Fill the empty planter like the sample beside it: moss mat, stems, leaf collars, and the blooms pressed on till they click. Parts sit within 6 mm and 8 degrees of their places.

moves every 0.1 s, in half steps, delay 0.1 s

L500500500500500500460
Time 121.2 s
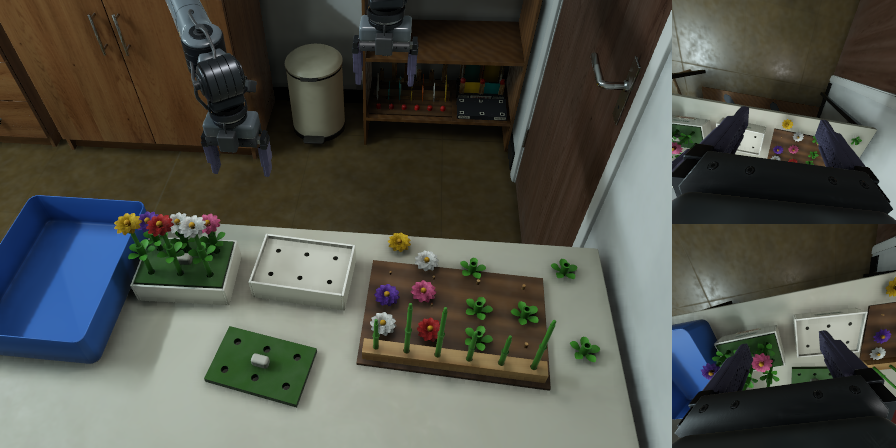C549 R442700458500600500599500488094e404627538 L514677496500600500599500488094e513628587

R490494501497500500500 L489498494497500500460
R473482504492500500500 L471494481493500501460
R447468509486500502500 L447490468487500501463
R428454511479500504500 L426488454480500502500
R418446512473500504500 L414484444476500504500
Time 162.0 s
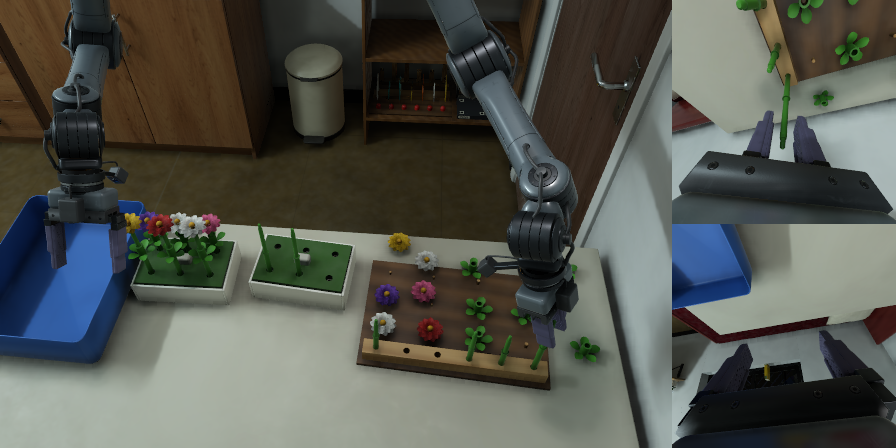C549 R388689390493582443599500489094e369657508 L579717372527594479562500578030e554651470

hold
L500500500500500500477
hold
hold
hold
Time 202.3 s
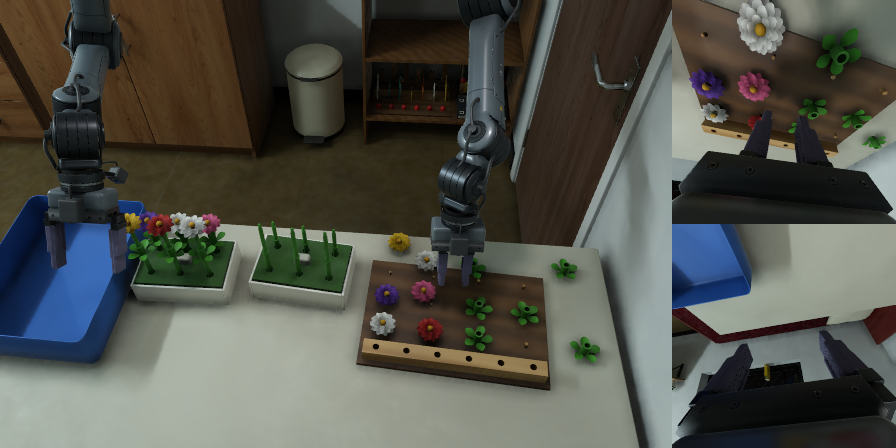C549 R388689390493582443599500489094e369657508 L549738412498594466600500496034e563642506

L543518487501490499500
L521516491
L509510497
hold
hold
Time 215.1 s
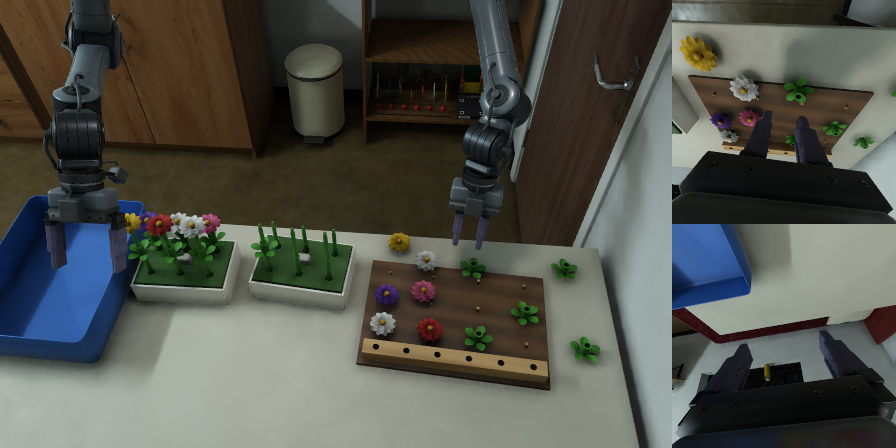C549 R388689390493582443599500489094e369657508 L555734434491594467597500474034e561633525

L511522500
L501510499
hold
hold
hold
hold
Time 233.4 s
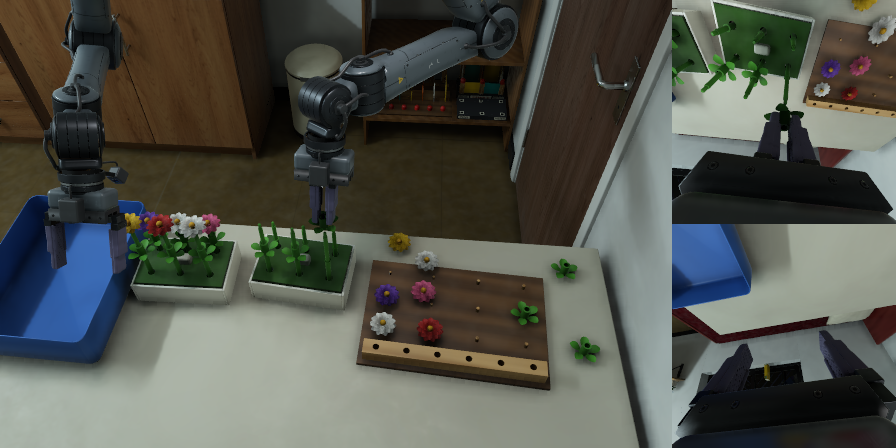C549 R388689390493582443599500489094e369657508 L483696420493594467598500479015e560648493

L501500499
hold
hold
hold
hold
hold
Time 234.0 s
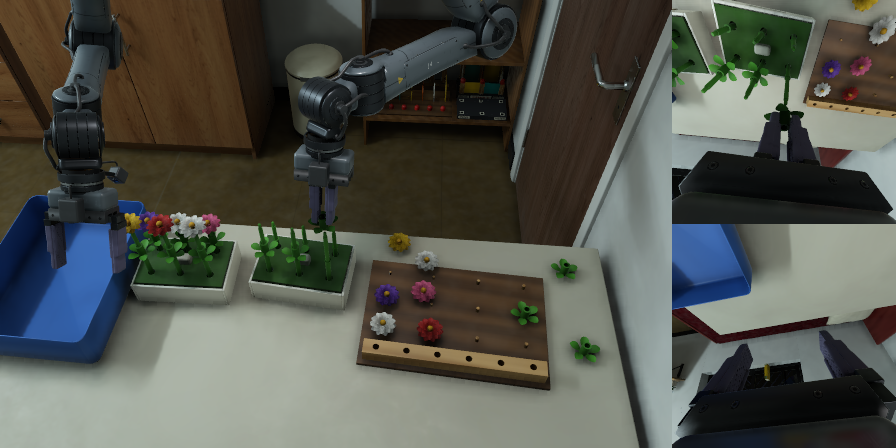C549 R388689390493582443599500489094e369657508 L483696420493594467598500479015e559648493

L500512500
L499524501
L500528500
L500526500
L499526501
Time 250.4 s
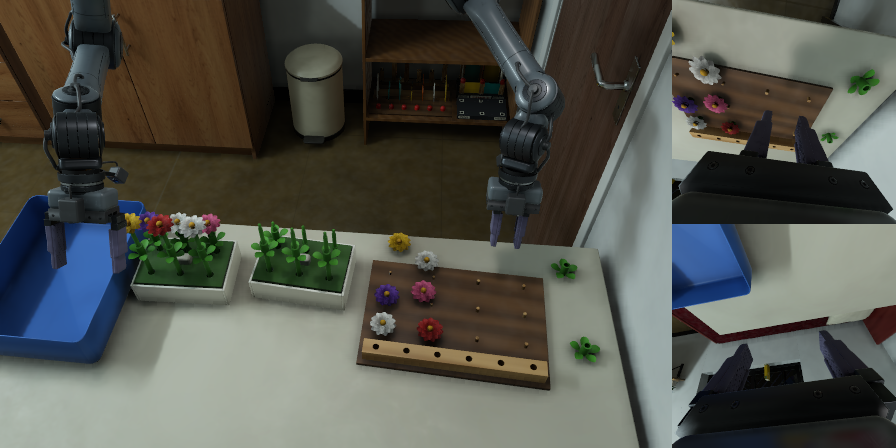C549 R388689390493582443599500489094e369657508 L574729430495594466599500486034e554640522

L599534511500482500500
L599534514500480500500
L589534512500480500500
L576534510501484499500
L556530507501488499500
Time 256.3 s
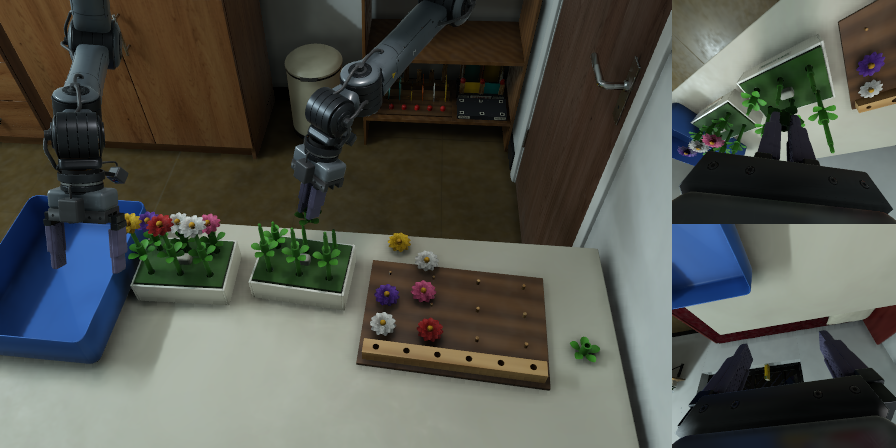C549 R387689390493582443599500489094e369657508 L472711439475594477567500425014e547647517

hold
L499504501
hold
hold
hold
hold
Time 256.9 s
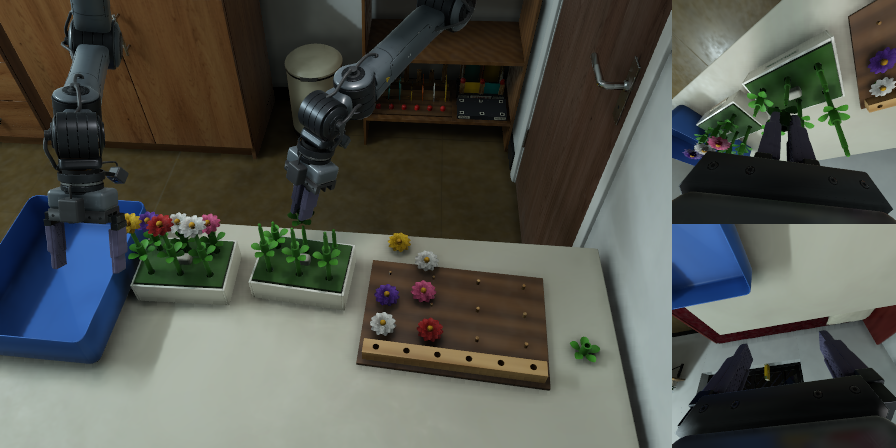C549 R387689390493582443599500489094e369657508 L471713439474594478566500425014e545647517

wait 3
L500512500
L501524501
L501528501
L500526500
L500524500
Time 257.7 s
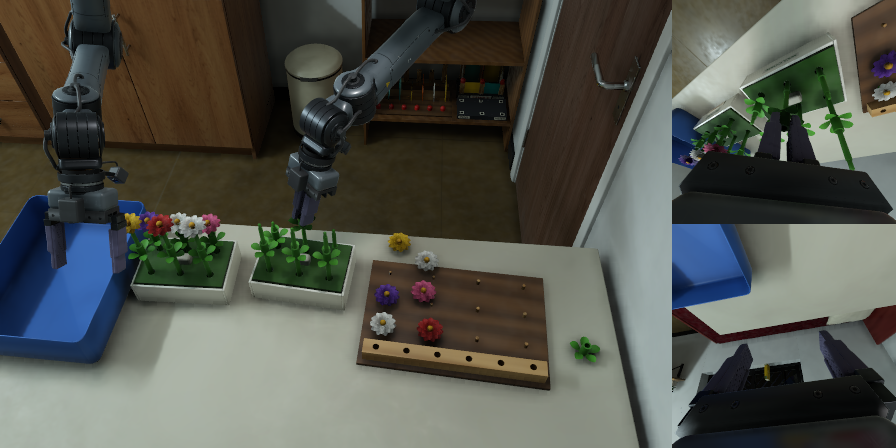C549 R388689391493582443599500489094e369657508 L471718439474594478566500425014e545647517

L499522501
L500514500
hold
hold
hold
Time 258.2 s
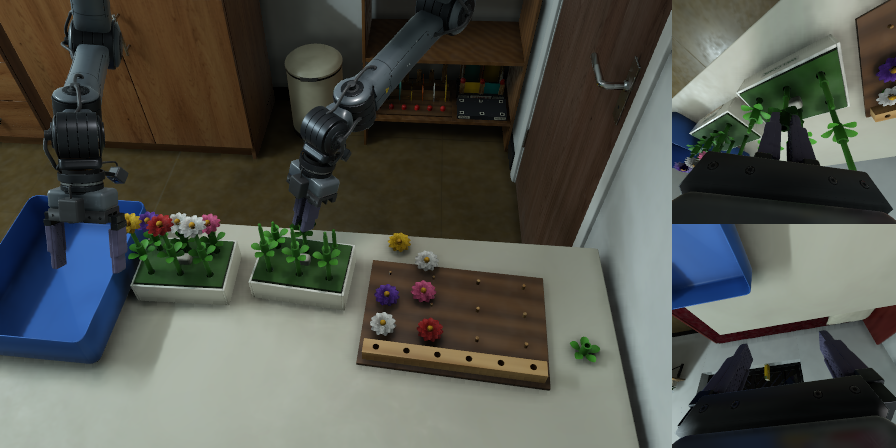C549 R387689390493582443599500489094e369657508 L471721439474594478566500425014e544648516

L499518501
L500534500
L500538500
L501534501
L501522501
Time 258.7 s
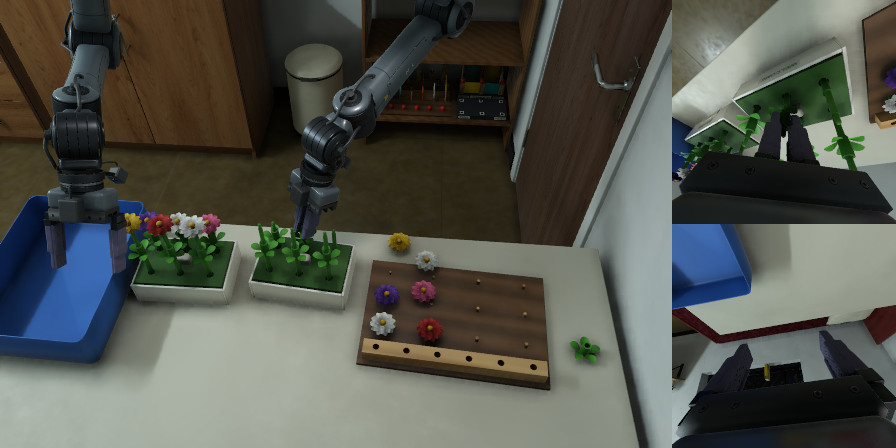C549 R387689390493582443599500489094e369657508 L471728439474594478566500425014e544649515

hold
hold
hold
L500500500500500500517
hold
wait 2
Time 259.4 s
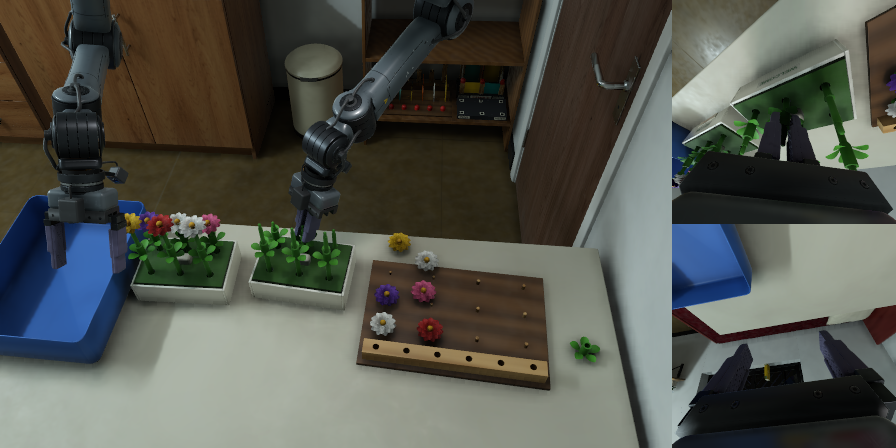C549 R387689390493582443599500489094e369657508 L471730439474594478566500425018e543649514

hold
hold
L507492504
L515480513
L526466522500494500500
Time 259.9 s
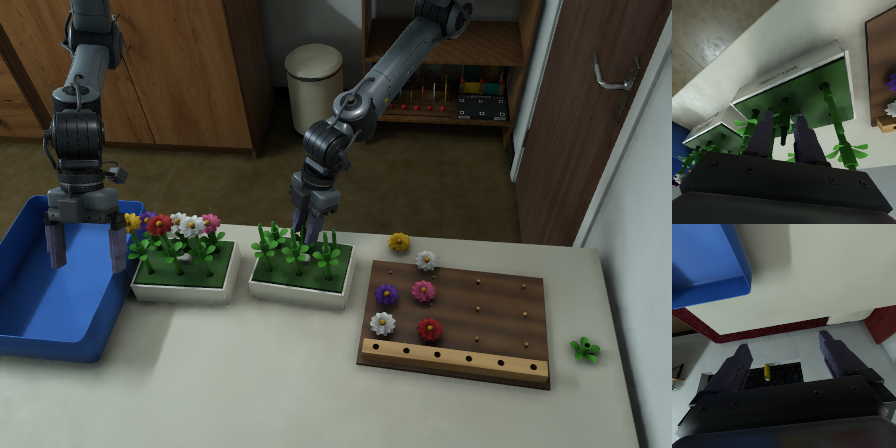C549 R387689390493582443599500489094e369657508 L471729439474594478566500425031e544649515

L535454525500486500500
L545448515500480500500
L554448493499474499500
L564460469499472499500
L575480451500470500500
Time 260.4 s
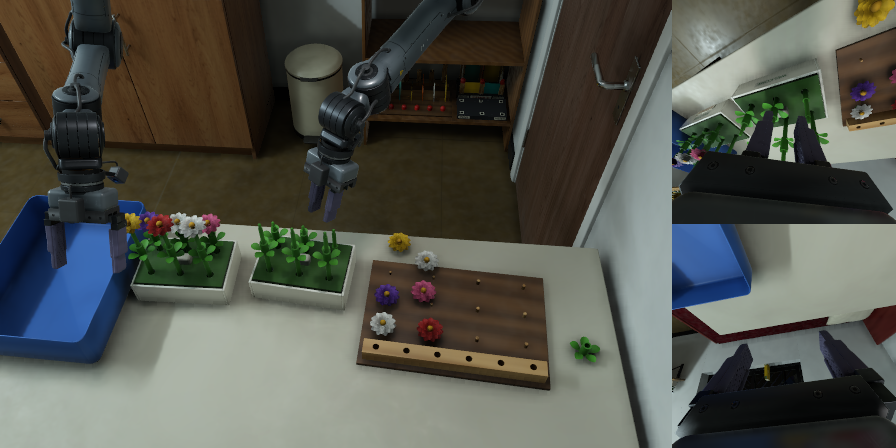C549 R388689391493582443599500489094e369657508 L482717443478594474576500435031e551641523

L584496443500470500500
L586506443500470500500
L588512444500470500503
L588516447500472500500
L589518449500474500500
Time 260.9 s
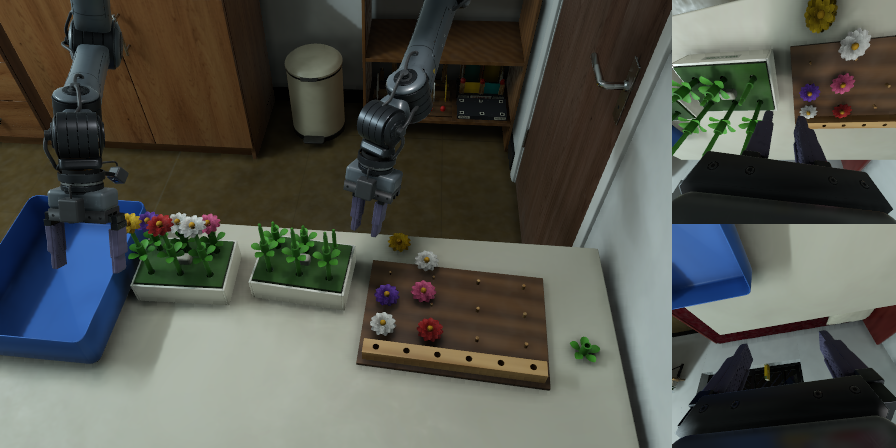C549 R387689391493582443599500489094e369657508 L507716427487594468593500462031e544643525

L590520450500476500500
L590520453500476500500
L592522454501476499500
L592522457501478499500
L590522458500478500500
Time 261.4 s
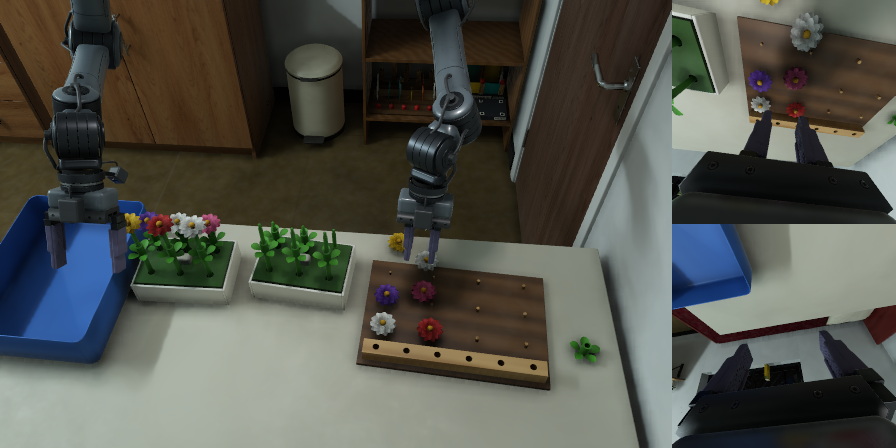C549 R387689391493582443599500489094e369657508 L532722414494594467599500485034e543649515

L592524460499480499500
L593524461499480499500
L593524461500480500500
L592524463500482500500
L593524464500482500500
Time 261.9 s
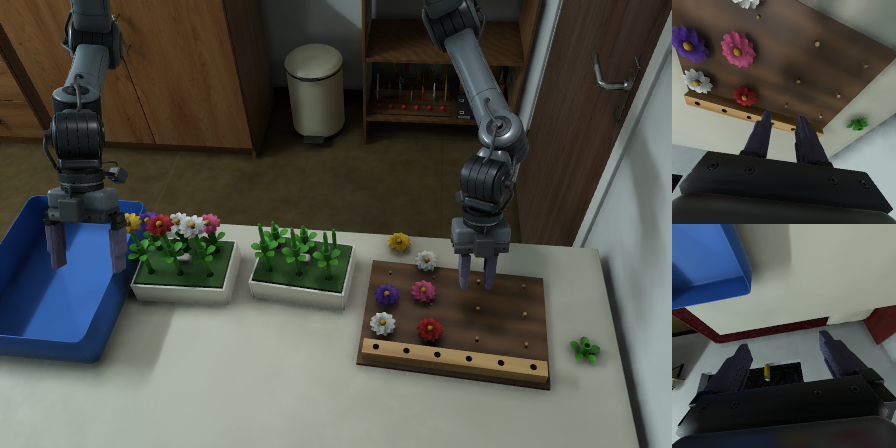C549 R388689391493582443599500489094e369657508 L555728404500594466600501502034e547651505

L594526466501484499500
L594526466500484497500
L593526467499484499500
L593526470500484500500
L593526470500486500500
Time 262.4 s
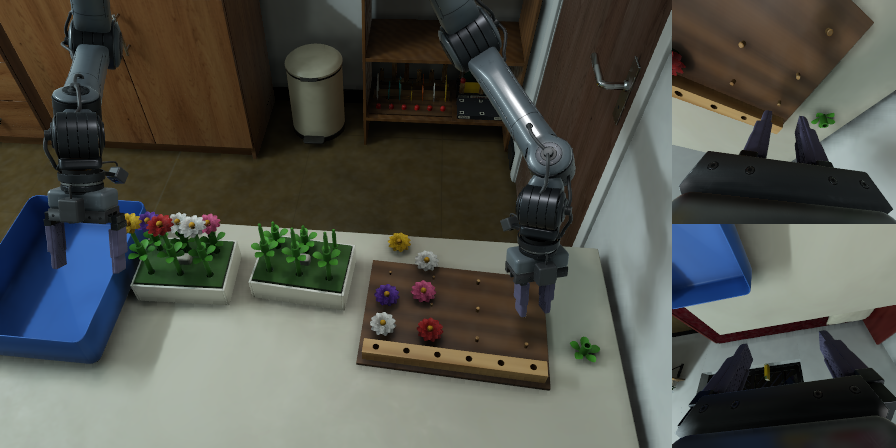C549 R387689391493582443599500489094e369657508 L584737394506594466598500519034e555651486

L586524471500488500500
L570522478501490499500
L550520483501492499500
L529518489499494499500
L514512495
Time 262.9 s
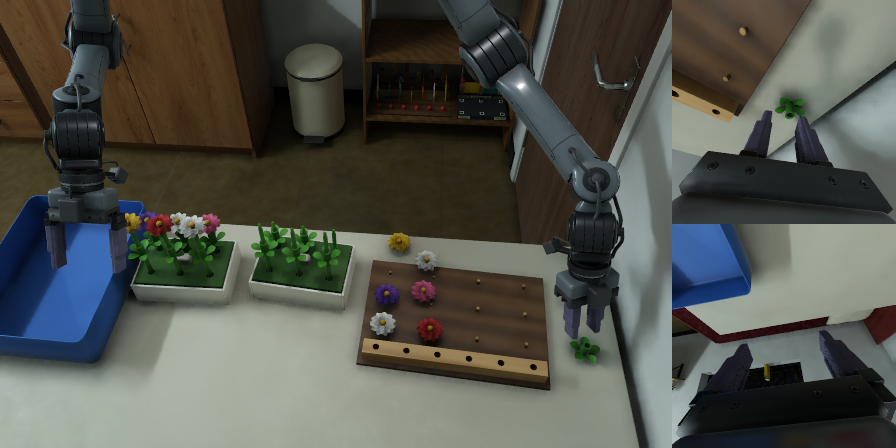C549 R388689390493582443599500489094e369657508 L602742387509594468596500529034e560648472

hold
hold
hold
hold
hold
L502518496
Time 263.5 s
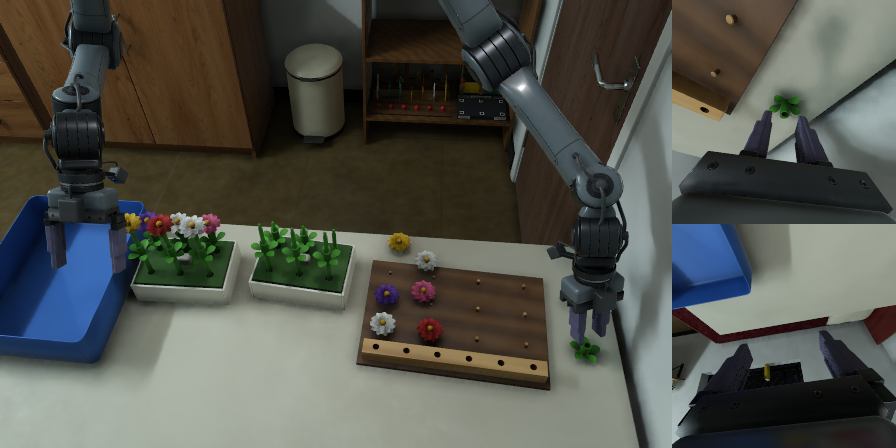C549 R387689390493582443599500489094e369657508 L604744387510594467595500530034e561647470

L504534490
L505538487
L503532489
L503520494
hold
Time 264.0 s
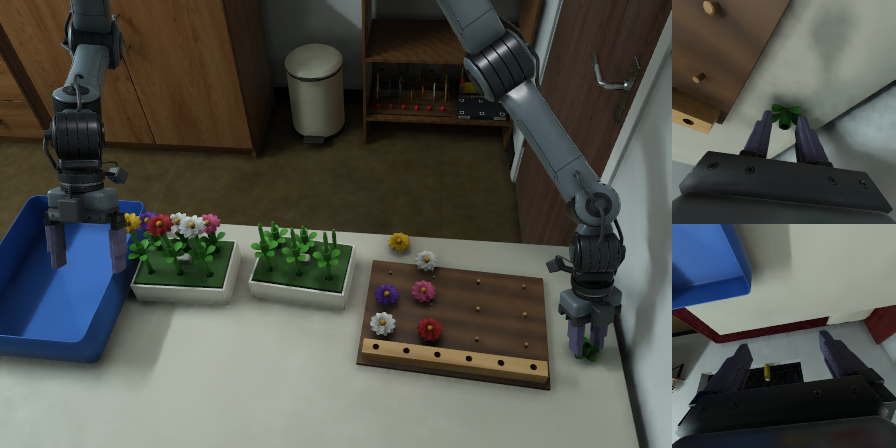C549 R387689390493582443599500489094e369657508 L605752384510594467596500530034e560645459

hold
L499500501500500500476
L500500500
hold
hold
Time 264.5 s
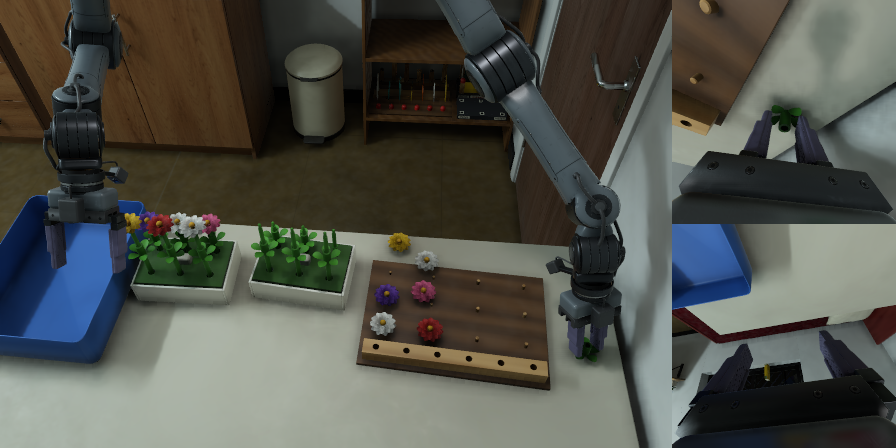C549 R387689390493582443599500489094e369657508 L605752384510594467596500530030e560645459

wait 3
L500500500500500500495
hold
hold
L500484500
L497470500
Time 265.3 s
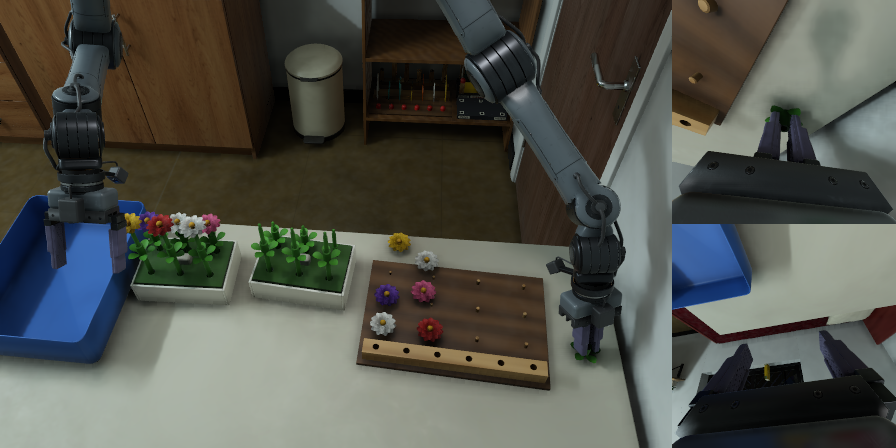C549 R387689390493582443599500489094e369657508 L605751384510594467596500530015e560645460

L491472505500502500500
L479482509501504501500
L456484517500508500500
L434482527500512500500
L417480537500516500500
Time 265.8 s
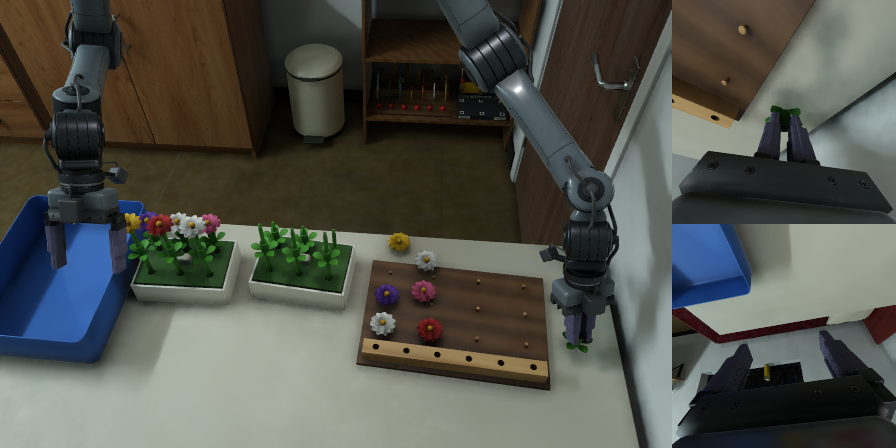C549 R388689390493582443599500489094e369657508 L598745387509594467597500525015e559648471

L407476539500518500500
L406476540500518500500
L406476540500520503500e471508569
L407476539500520503500
L407476539500518500500
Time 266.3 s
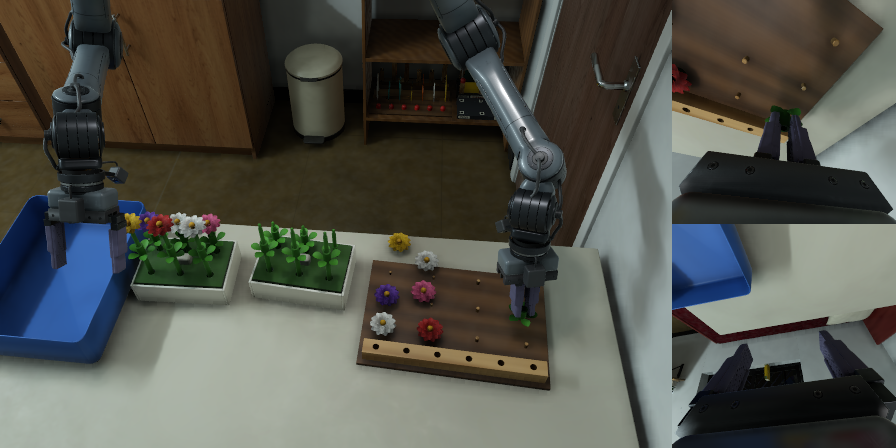C549 R387689391493582443599500489094e369657508 L573738398503594466600500508015e553652492

L407476539500518500500
L407474539500520500500
L408474540500520500500
L408474540501520501500
L408474540501520501500
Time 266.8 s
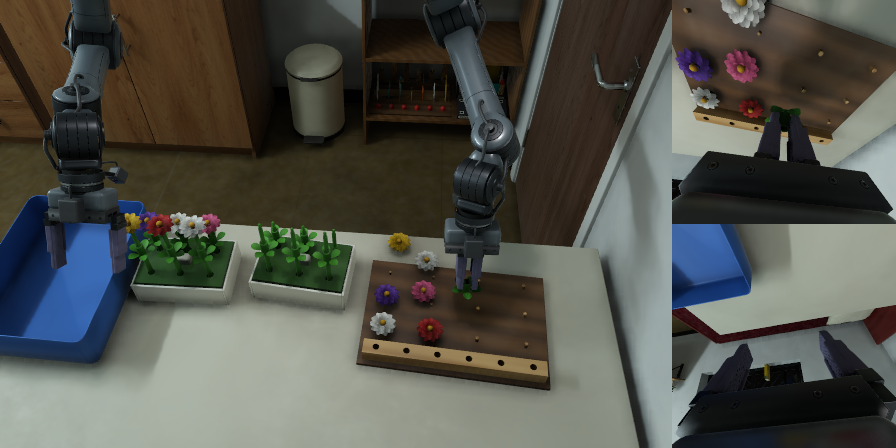C549 R388689390493582443599500489094e369657508 L547731409497594466600499490015e547650508

L407472539499520501500
L408472540499520501500
L408470540500522500500
L408470540500522500500
L408470540500522500500
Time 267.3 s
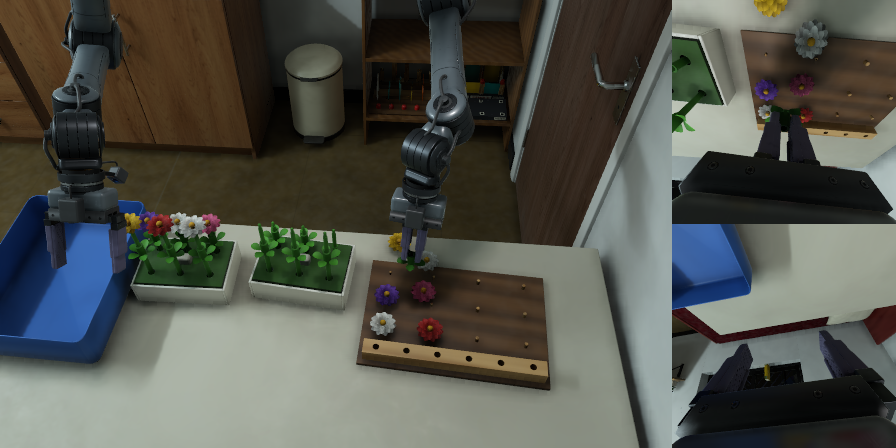C549 R387689390493582443599500489094e369657508 L522723420490594467596500470015e544646520

L408472540500522500500
L410470539500520500500
L411470540501520501500
L416472539501520501500
L428476532500518500500
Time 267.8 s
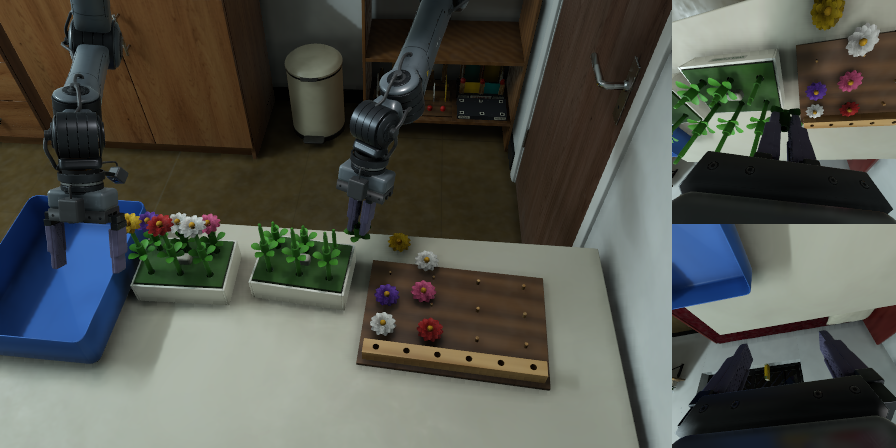C549 R387689391493582443599500489094e369657508 L496714431484594470588500452015e545642525

L446484524500514500500
L467498515500508500500
L484508507499504501500
L496508501
hold
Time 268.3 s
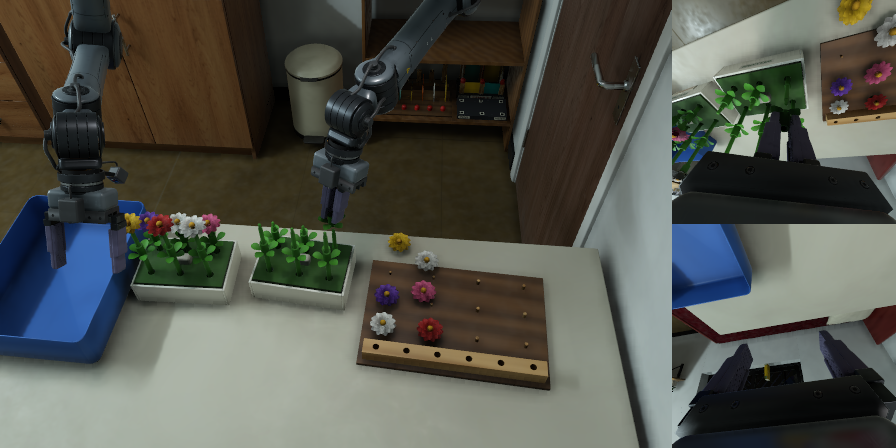C549 R387689390493582443599500489094e369657508 L486713436481594472583500444015e550642522

hold
hold
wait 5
L500512500
L500524500
L500528500
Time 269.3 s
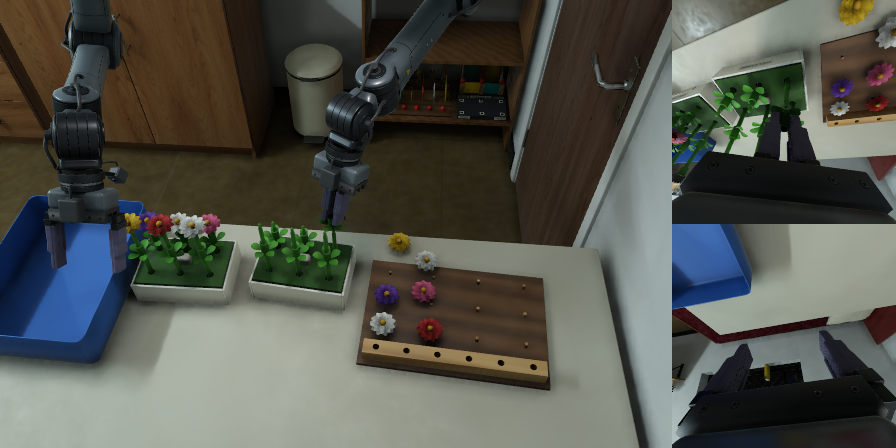C549 R388689390493582443599500489094e369657508 L486715436481594472583500444015e550642522

L500526500
L500524503
L499522501
L500514500
hold
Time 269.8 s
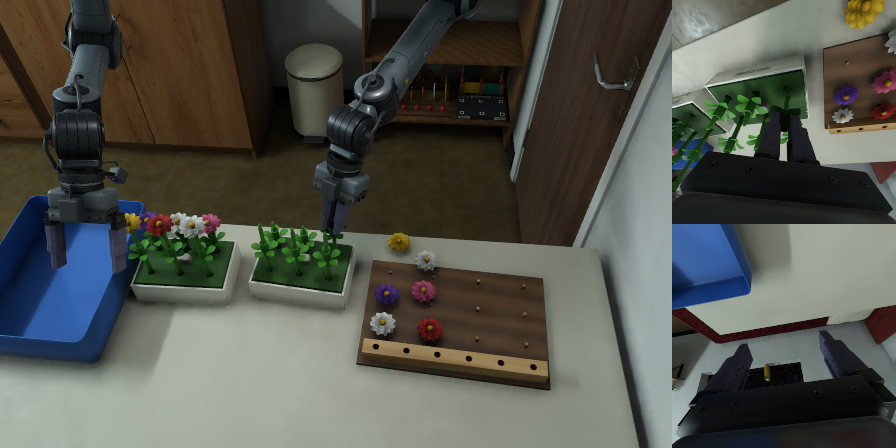C549 R387689390493582443599500489094e369657508 L486722436481594472583500444015e549643521

hold
hold
L500516500
L500534500
L500540500
L500534500
